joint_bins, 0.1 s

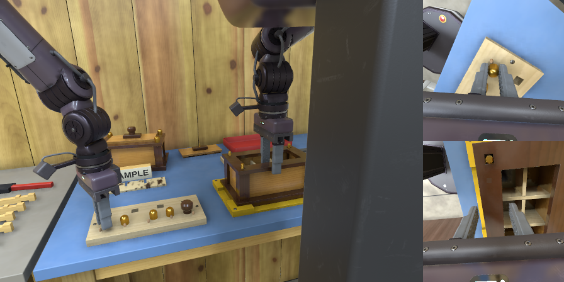R joints 79 10 -119 107 -63 -20 -95, 295 -8 102, 1 0 -100, 98 18 1, 48. L joints 64 85 -126 114 -31 -24 54, 211 376 34, -1 0 -100, 80 60 0, 16. Torso joints 935. Base. Camera -297 173 351, 95 -6 -29, -8 -100 -4

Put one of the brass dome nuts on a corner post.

133 134 131 135 125 131 129 112 129 130 129 130 125 128 128 0 128 128 128 128
